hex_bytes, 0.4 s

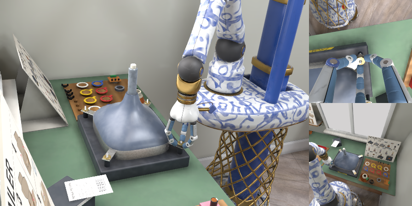R 135 629 966, 0 100 0, -29 0 -96, 22, tips 0 -19 147, 16 9 147, -16 8 147. Base. Camera 711, 4 46 89, 100 -8 0

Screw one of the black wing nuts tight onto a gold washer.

801802783800800800C558007C680483B8308057C4825801800800800
